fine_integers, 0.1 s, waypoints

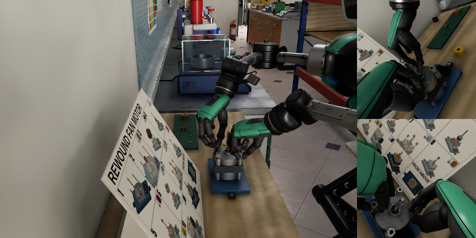R 492 -29 953, -14 14 -98, 87 48 -6, 1, tips 11 39 124, 24 52 124, 5 57 125, -9 41 59, -21 40 54. L 431 33 950, 15 -14 -98, -84 51 -21, 0, tips 19 -42 123, 25 -57 126, 5 -53 124, -10 -41 59, -21 -39 54. Base. Camera 574 762 1363, 3 -92 -39, -100 -2 -3
49219,-2948,95316,-15052,-25299,-706,70,1122,3862,12362,2389,5162,12417,550,5701,12487,-948,4056,5918,-2121,4009,5353,43141,3299,94984,-14923,26729,-3116,0,1896,-4173,12336,2502,-5721,12563,546,-5255,12393,-979,-4054,5891,-2111,-3942,5390,0,0,0

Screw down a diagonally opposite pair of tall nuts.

49219,-2948,95316,-20446,-21113,5,0,1880,6003,11515,2183,4729,12224,544,4562,12043,-1001,4111,5744,-2124,4129,5119,43145,3099,94984,-8349,28989,-2828,0,1605,-6579,11132,2007,-4025,11764,556,-4203,11850,-986,-4107,5770,-2109,-4040,5203,-19,-44,-13
